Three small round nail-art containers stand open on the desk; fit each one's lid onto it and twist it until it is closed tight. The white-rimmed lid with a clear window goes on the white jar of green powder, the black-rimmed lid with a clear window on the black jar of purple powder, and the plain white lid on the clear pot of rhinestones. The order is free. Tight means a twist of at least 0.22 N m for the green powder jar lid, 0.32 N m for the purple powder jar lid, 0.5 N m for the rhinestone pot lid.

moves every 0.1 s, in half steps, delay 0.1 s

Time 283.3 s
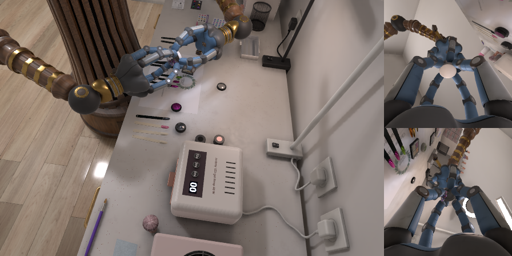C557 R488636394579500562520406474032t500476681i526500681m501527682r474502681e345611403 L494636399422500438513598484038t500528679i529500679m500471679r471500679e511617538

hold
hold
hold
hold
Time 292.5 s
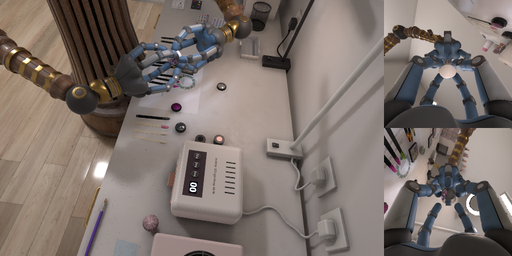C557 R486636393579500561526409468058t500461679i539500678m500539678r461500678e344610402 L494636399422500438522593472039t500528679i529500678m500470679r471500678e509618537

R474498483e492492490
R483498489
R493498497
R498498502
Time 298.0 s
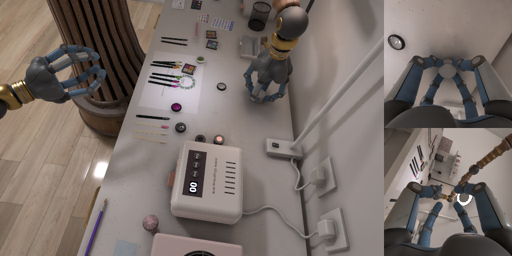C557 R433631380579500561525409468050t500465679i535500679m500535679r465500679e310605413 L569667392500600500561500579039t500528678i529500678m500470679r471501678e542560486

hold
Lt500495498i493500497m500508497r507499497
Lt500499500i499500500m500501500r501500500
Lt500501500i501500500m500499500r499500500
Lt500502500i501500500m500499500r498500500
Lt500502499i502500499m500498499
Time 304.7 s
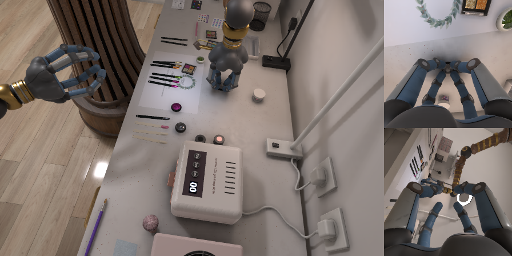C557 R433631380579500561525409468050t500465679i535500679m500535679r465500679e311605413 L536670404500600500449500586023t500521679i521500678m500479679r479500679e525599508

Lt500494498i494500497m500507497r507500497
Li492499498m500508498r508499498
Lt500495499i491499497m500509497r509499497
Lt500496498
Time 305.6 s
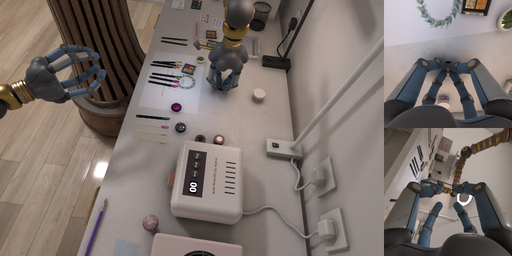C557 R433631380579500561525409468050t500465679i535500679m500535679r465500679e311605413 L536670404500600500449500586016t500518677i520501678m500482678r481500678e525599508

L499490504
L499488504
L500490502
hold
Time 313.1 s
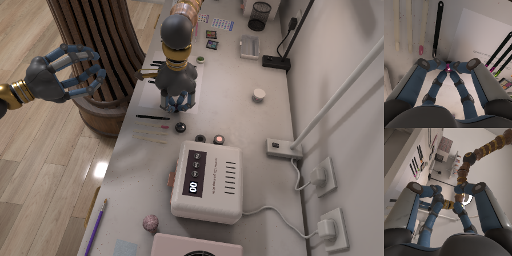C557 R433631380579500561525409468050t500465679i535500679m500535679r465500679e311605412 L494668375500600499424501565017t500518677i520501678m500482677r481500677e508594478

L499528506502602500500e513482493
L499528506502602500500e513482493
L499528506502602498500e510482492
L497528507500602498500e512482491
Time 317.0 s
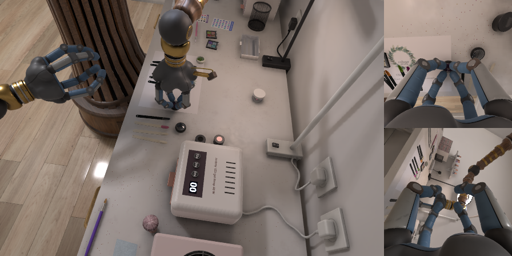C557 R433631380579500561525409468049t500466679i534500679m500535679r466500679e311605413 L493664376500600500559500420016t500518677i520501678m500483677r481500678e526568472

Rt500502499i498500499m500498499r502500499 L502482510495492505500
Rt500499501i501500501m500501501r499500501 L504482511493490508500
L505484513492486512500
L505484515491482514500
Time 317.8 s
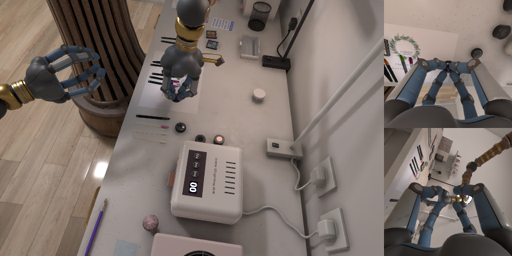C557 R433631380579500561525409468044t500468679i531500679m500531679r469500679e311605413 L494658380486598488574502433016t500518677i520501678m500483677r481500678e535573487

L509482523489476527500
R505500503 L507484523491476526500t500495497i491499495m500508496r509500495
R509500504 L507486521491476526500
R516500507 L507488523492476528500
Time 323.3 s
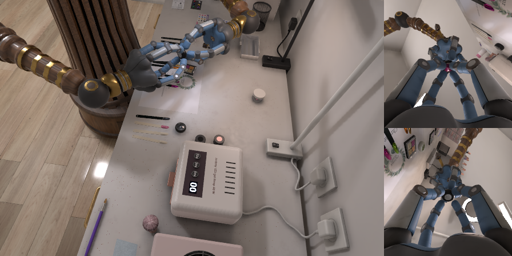C557 R493636399579500562519405477028t500477680i525500679m500525679r476500679e348612405 L501635405421500438509599489016t500518678i520500678m500483677r481501677e508619540

Rt500504496i494500496m500494496r506500496
Rt500507498i492500497m500492497r508500497
Rt500504499i495500498r505500498
Ri494500498m500495498r506500498
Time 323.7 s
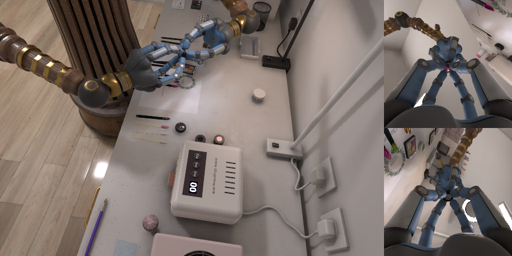C557 R493636399579500562519405477019t500481676i521500677m500520676r480500677e348612405 L501635405421501438509599489016t500518678i520500678m500483677r481501677e508619540

Ri496500498m500496498r505500498
Ri495500498
Rm500497499
Rt500501500
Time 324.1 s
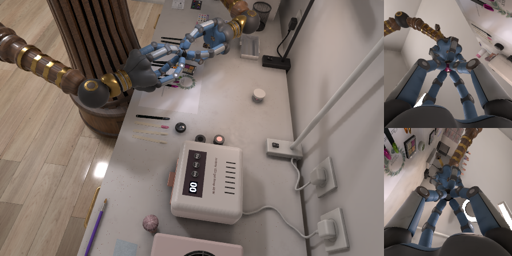C557 R493636399579500562519405477016t500482677i520500677m500518676r480500677e348612405 L501635405421501438509599489016t500518678i520500678m500483677r481501677e508618540

Ri496500498
hold
Rr502500499
hold
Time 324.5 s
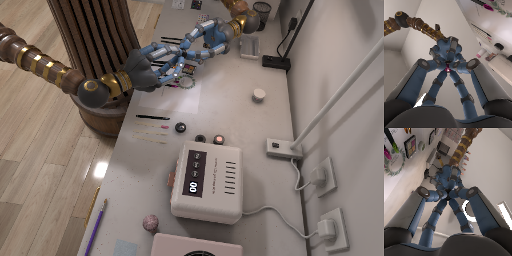C557 R493636399579500562519405477013t500483677i518500676m500516676r483500676e348612405 L501635406421501438509599489016t500518678i520500678m500483677r481501677e508618540

hold
R498498502
R496498501t500497501i502500501m500503501r497500501
R494498499t500491501i508500502m500509502r492500502
R493498497t500489502i511500503m500512503r488500503
hold
Rt500496501
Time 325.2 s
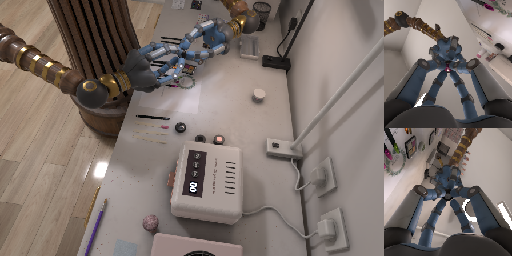C557 R492636398579500562519405477028t500475678i523500678m500523677r477500677e348612405 L501635405421500438509599489016t500518678i520500678m500483677r481501677e508619540

hold
Ri501500500
Rm500501500
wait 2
Rt500503500i497500500m500497500r503500500
Rt500505500i495500500m500496500r505500500
Rt500505500m500496500r505500500
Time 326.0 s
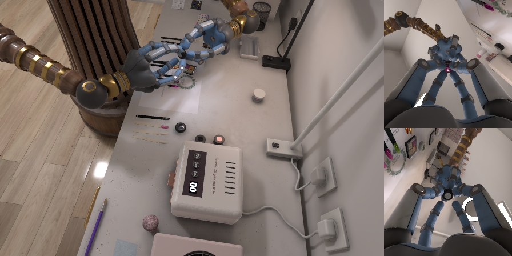C557 R492636398579500562519405477037t500472679i528500679m500528679r472500679e348612405 L501635405421500438509599489016t500518678i520500678m500483677r481501677e508619540

Rt500505500i495500500m500495500r505500500
Ri496500500m500495500r505500500
Rt500502499i496500499m500497499r504500499
Rt500509495i487500493m500487493r514500493
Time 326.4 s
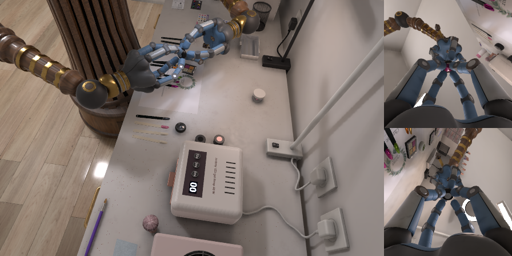C557 R492636398579500562519405477025t500478679i522500679m500523679r478500679e348612405 L501635405421500438509599489016t500518678i520500678m500483677r481501677e508619540

Rt500503499i496500498m500496498r504500498
Rt500506498i491500496m500491496r509500496
Rt500508496i488500494m500488494r512500493
Rt500496503i506500504m500506504r493500504
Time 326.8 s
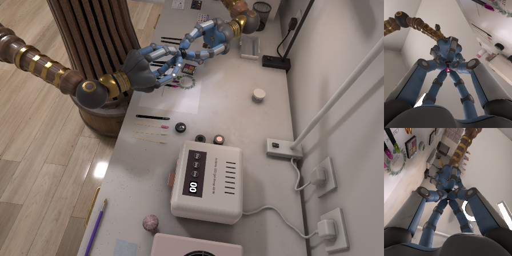C557 R492636398579500562519405477012t500484677i514500675m500515675r486500675e348612405 L501635405421500438509599489016t500518678i520500678m500483677r481501677e508619540

Rt500493504
hold
R501498504
R503498505t500499500m500501500r499500500e505496495
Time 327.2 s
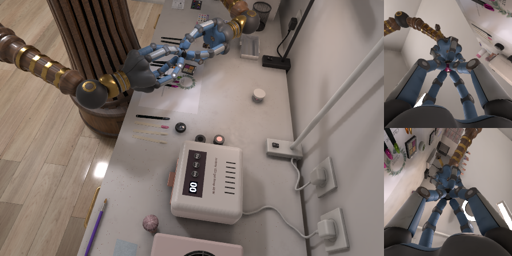C557 R492636398579500562519405477020t500480679i519500679m500520679r481500679e348612405 L501635405421500438509599489016t500518678i520500678m500483677r481501677e508619540

R506498507i501500500e505496495
R506498507e507500496
Re506500499
R501498504
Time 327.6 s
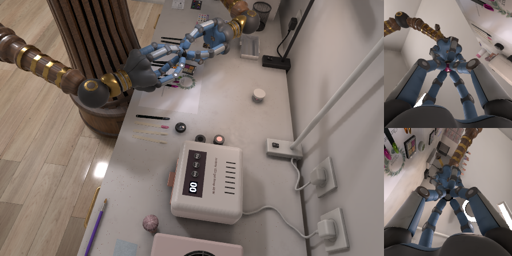C557 R493636399579500562519405477021t500480679i520500679m500520679r480500679e348612404 L501635405421500438509599489016t500518678i520500678m500483677r481501677e508619540

hold
hold
hold
hold
Ri500501500
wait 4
R503498505 L494498499
R506498507i501500500 L491498496
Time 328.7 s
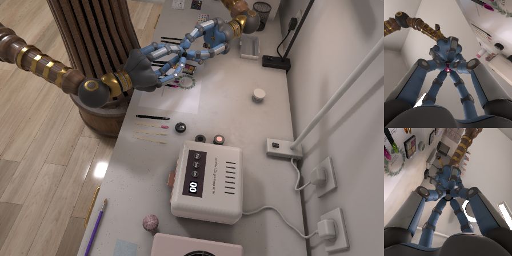C557 R493636399579501562519405477021t500480679i520500679m500521679r480500679e348612404 L501635405421501438509599489016t500518678i520500678m500483677r481501677e508619540

R508498510 L487498495
R511498514 L484500493e503498493
R512498516500500498500r499500501 L480500492e503498493
R514498517m499500501 L477500491e500498492
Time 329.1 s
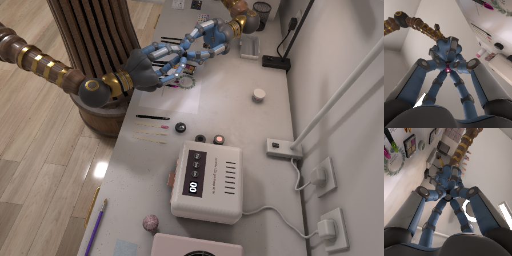C557 R494636399579501562519404477021t500480679i521500678m500520678r480500678e349612404 L501635405422501438509599489017t500518678i520500678m500482677r481501677e508618540

R514498519
Ri500500501
hold
hold
Rm500501501
Ri500500501
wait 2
Ri500501501
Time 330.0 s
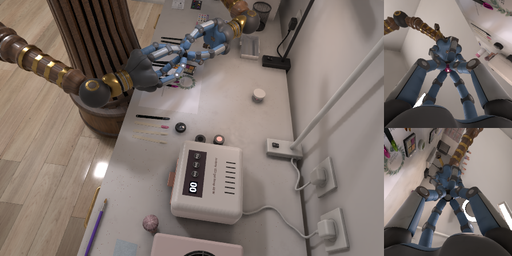C557 R494636399579500561518404477021t500480679i520500679m500520679r479500679e349612405 L502635405422501438509599489017t500518678i520500677m499482677r480501677e508618540

Rt500499501
hold
hold
Ri501500501
Rm500502501
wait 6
Rm500502502
hold
hold
hold
Rr500501501
hold
hold
hold
hold
Rm500503501
hold
hold
hold
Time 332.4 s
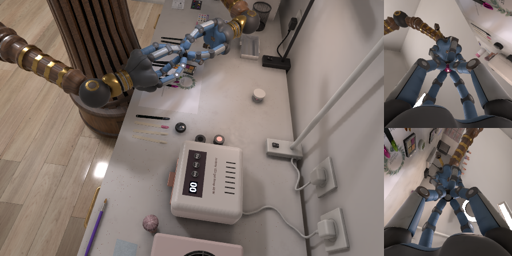C557 R494636399579500561518404477022t500480679i520500679m500522679r480500679e349612405 L502635405422501438509599489017t500518678i520500677m500482677r480501677e508618540

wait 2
Rm500500501
Rm499500500
Rr499500500
Rt500499500
Rm499500500
hold
Rm500499500
Ri501500502
Rr500501501
hold
Rt500500501i502500501
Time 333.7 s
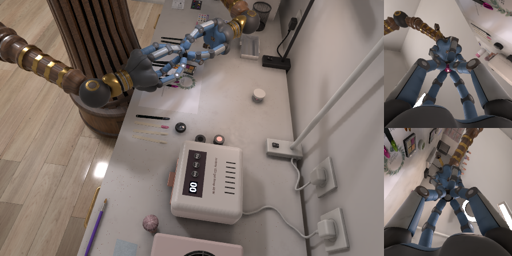C557 R494636399579500561518404477023t500479679i520500679m500521679r479500679e349612405 L502635405422501438509599489017t500518678i520500677m499482677r480501677e508618540

Rm499498500 L476498491
R515498521 L473498489
R517498523 L471498488
R520500526 L468500486
R523500530 L464500485
R526500533 L462500484
R528498535m499498499 L459498480
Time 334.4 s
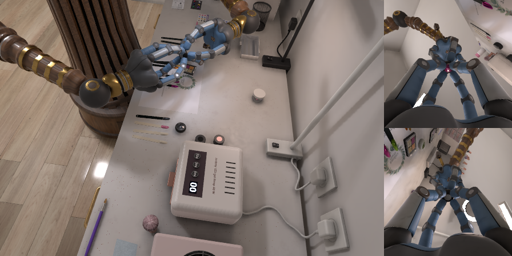C557 R494636398579500561518404477022t500480679i520500679m500521679r479500679e349612405 L502635404422501437510599490017t500519678i520500677m499482677r480501677e508618540

R528498537 L457500481
Rm499497499 L455500483
hold
hold
Ri502500502
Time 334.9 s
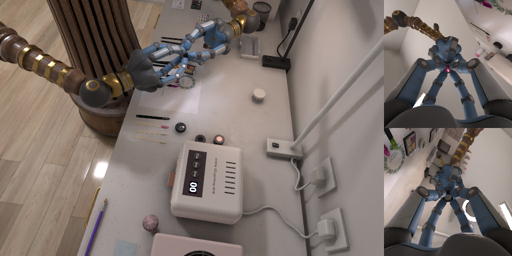C557 R494636398579500561518404477022t500480679i521500678m500521679r479500679e349612405 L502635404422501437510599490017t500519677i520500677m499482677r480501677e508618540

Lt500493497i488500495m501511495r513499495
Lt500491495i485500493m501514492r516499492
Rm499496499 L455500481t500490495m501515492
Lr517499492
Rr501500501
Ri502500503
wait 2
R526500537507498503500r501501501 L455500481493504497500
R527500539512498508500m499496499e519498494 L453500481489504494500
R527500539515498511500 L453500481486504491500
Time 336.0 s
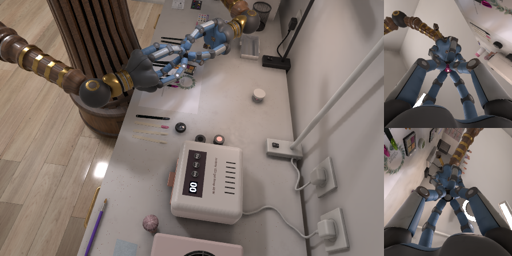C557 R494636398580500561519405476022t500479679i520499679m501521679r479500679e349612405 L502635404422501437511599488017t500519677i520500677m499482677r480501678e508618540

R527498539519496514500 L455498481481504486500
R527498539521496514500i502502502m497495499r500499501 L455498481479504486500
R527500539519498514500i501503501m495495499r500498501 L455500481481502488500e491504486
R527500539515498511500i501504501r500497501 L455500481485502489500
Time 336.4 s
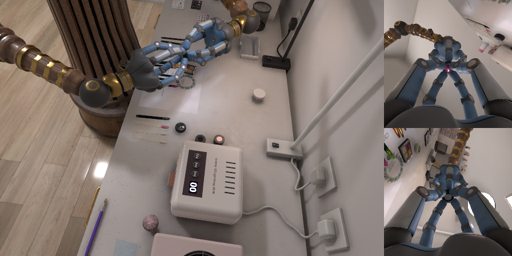C557 R494636398579500561528411464022t500479679i521497680m503521679r480503679e348611403 L502635404422501437520595476017t500519678i520500677m498482677r480501678e507619539

R527498541512496508500i501505501m493495499r500496501 L455498483490504492500
Ri500507501m492496499r500495501 L455500481493504495500
Rt500501499i500508501m491496499r499494501 L457500481
Ri500509501m490496499r499493501
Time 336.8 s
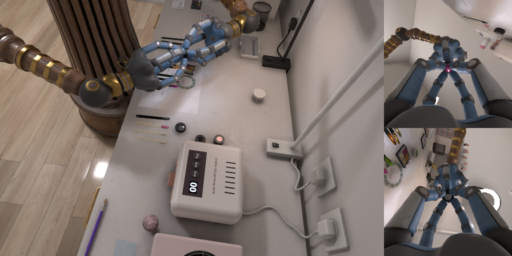C557 R494636398580500561532415458022t500479679i522496679m505520679r480504679e348610402 L502635404423501437526592470017t500519678i520499677m497482677r480501678e507619540

Rt500502499r499492501
Ri500510501m489496499 L455500481
R527500541507496505500i500511501m488496499r500491502 L455500481493504497500
R529500541510496508500i500512501m487496499 L453500480490504494500
R529500541512496510500t500503500i500512500m487496499r500490502 L453498480488504490500
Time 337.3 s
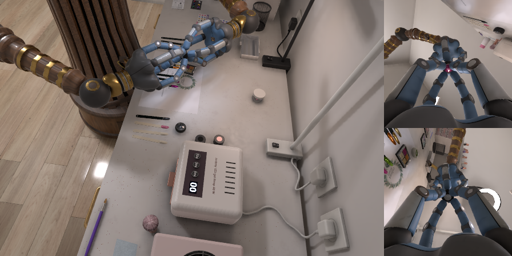C557 R495636398580500560533416457022t500478679i521496679m504520679r479503679e348610402 L502635404423500436526591469017t500519678i520499677m496482677r480502678e506619540

R528500543514496509500i500513500m486496499r500489501e523498493 L453498480486506491500
R528500543512496508500i500513500 L453498480488506492500
R527500541510496506500t500503499m487496498r500489501 L453498480490506494500
Ri498505499 L453498481
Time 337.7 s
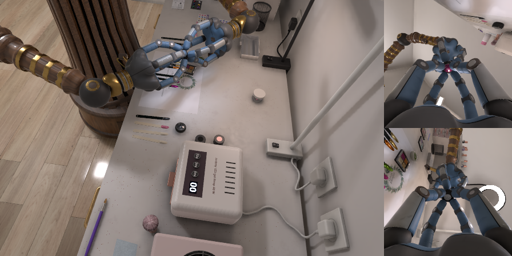C557 R495636398580501560538421451022t500478680i522507680m501520679r479502679e347609401 L502635404423501436532587463018t500519678i521496677m494482677r480504678e506620539

Rt500504499i498499499r500489501
Rt500505498i498497499m487497499r500488501
Ri498495499m487498499
Rt500506498i498495499
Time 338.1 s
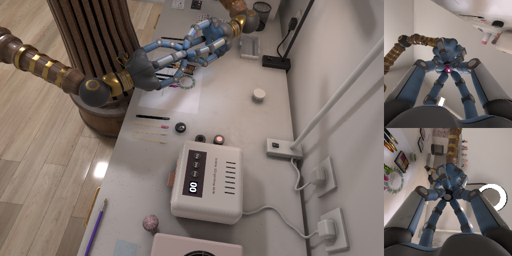C557 R495636398580501560539423450022t500478680i522509679m501520678r479501679e347609401 L502635404423501437533586462018t500519678i521495677m494482677r480504678e506620539

Ri497494499m487498499
Ri496493499m492497499r499488501
Rt500506498i495492498m496497499r499487501 L455498481496504501500
R527498539i494490498m499498500
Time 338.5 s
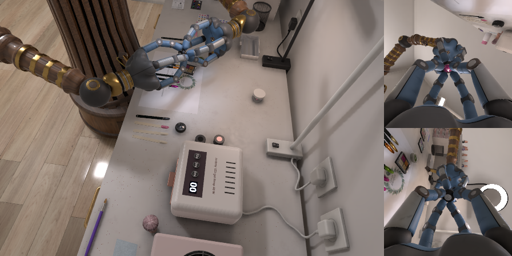C557 R495636398580501560539423450022t500478679i524509680m487520678r480501679e347609400 L501635404423502437534586461018t500518677i522495678m495481678r481502678e506620539

Rt500506498i493489498m502498500
Ri493487499m507498500r504498498
Ri493486499m510497500r505502498
Ri492485498m512497499r506504497 L460502484
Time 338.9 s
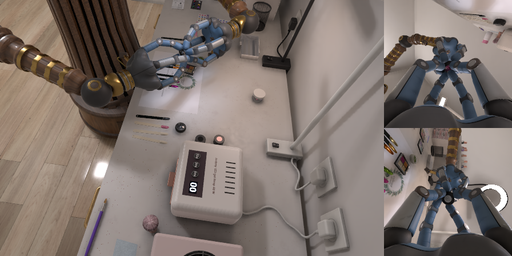C557 R495636399579501561539423450022t500479679i524509679m483521678r476488681e348609400 L501635404422501437533585460017t500520678i520497677m492483676r489500674e506620539

Ri491485498m513497499r506506497 Lm508512494r504500498
R520496528498500498500i489488496m513495498r507508497 L465502487503502503500t500491495i488503494m508512494r499500500
R510494518495500495500t500502500i491492497m514499500r505512498 L480502494506502507500t500497498i497502499m505508496r496500503
R508494517492498491500m515499500r505513498 L483502498508502509500t500498499i497502500r495500504
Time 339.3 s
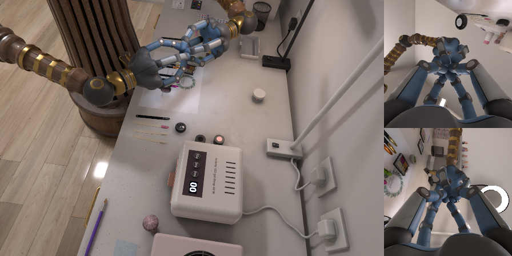C557 R496636400579501561539422451017t500483678i522500679m489519678r478486678e349609401 L499635403422500438532586461008t500513675i511499672m495486675r497500669e505620538

R507494515494498491500t500501500i490492497m516500501r505515499 L485502497508500507500t500504504i507501506m505497503r486500510
Ri490493496m515501501r506514498 L487502495505500503500i506500506m505498503r486501510
Rr507508497 Lt500504502i506499503m505500500r487501508
R508496517t500503498i490495495m508499500r508509497 Lt500504503i507499504m504499501r486501509
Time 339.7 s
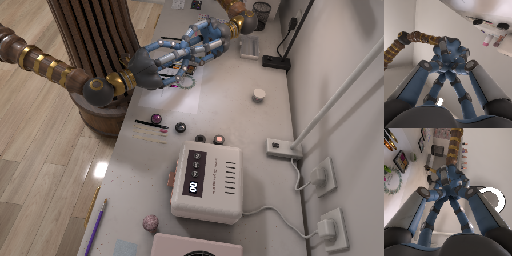C557 R496636400579500561536420453021t500480679i522498680m502521679r477494680e349610401 L499635403422500438529589464011t500513677i513501675m497483678r496499670e505620539

R498498502500500500500m506499500r508510496 L498498502500500500500t500503502i505499503m503501500r488501508
Rt500503498i490496495m505499500r508510496 Lt500500501i500499501m503506498r492502506
Rm503497499r509510496 Lt500496497i493498497m502512494r498501501
Ri489499494 Lt500495497i492498496m501512493r501501499
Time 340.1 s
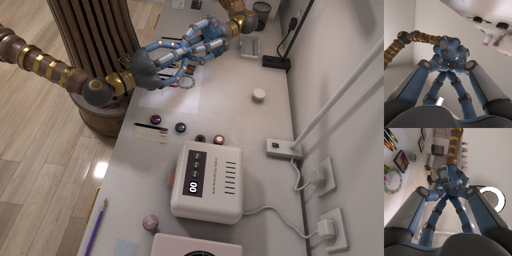C557 R496636400579500561536420453022t500480679i521496680m507522679r481502678e349610402 L500635404422500437529589464010t500513677i514502676m499484678r494499673e505620539

R501498504i490500494m501498499
Rt500501498i491500494m500500499r501502499 Lt500507503i507498503m501496501r486501507
R494498499t500495499i497501495m500506500r493501500 L498498502t500513503i515497504m501490502r481501507
R489498494498500500500t500487499i505502495m499513500r485497501 L503498505t500517502i523497504m502485501r475501507
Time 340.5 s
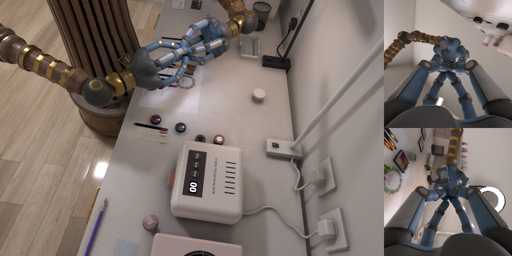C557 R496636400579500561536420453023t500479678i521496679m506522679r483508677e349610402 L500635404422500437529589464013t500515677i514502676m498483678r492499673e505620539

R480500484495500503500t500485499i510502496m498515499r482495501 L510498510505500503500t500514500i525497503m501485500r474500505
R471500471490500508500t500490500i514502502m494513499r487494502e482476471 L516498515510500506500t500508500i511499501m500491500r481500503
R467498460481498514500t500497501i511502504m495505500r493495501e471458453 L518500517515502511500i501500500r494500501
R468498454472498520500i506502504m496500501r498497501e470442439 L516500517517502515500i495501500r502500500
